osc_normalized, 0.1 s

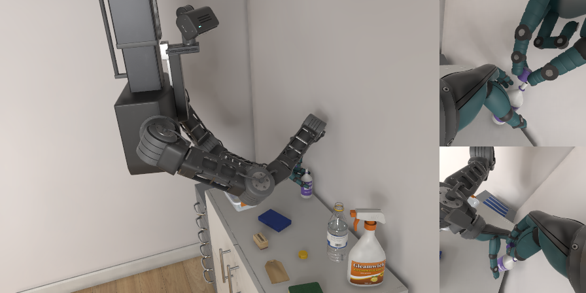R 527 56 172, 1 -1 -100, -25 97 -2, 5, tips 14 34 124, 24 55 126, 6 55 125, -10 43 56. L 569 66 81, 86 -23 -45, -26 -97 0, 86, tips 15 3 124, 21 -97 126, 4 -98 125, -12 -98 122. Base. Camera 231 -1313 955, 0 90 -44, 100 -4 -9

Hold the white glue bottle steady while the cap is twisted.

[0.000, 0.000, 0.000, 0.000, 0.000, 0.000, 1.00, 0.000, 0.000, 0.000, 0.000, 0.000, 0.000, 0.000, 0.000, 0.000, 0.000, 0.000, 0.000, 0.000, 0.000, 0.000, 0.000, 0.000, 0.000, -0.79, 0.000, 0.000, 0.000, 0.000, 0.000, 0.000, 0.000, 0.000, 0.000, 0.000, 0.000, 0.000, 0.000, 0.000, 0.000]
